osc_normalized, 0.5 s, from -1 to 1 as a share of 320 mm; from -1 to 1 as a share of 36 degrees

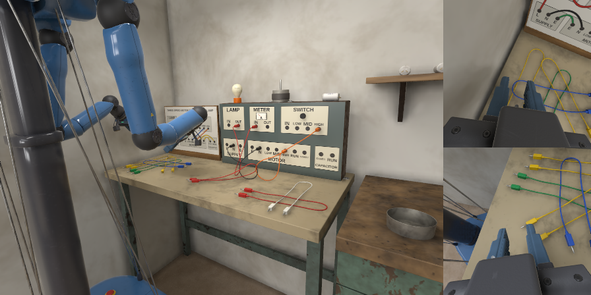R 384 -19 131, -28 66 -70, 92 39 0, 30. L 432 294 189, 66 16 -73, 23 -97 0, 26. Base. Camera -368 -896 373, 78 59 -22, 59 -80 -5

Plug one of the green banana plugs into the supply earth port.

[-0.081, 0.299, -0.070, 0.025, 0.016, 0.800, 0.37, 0.000, 0.000, 0.000, 0.000, 0.000, 0.000, 0.44, 0.000, 0.000, 0.000]
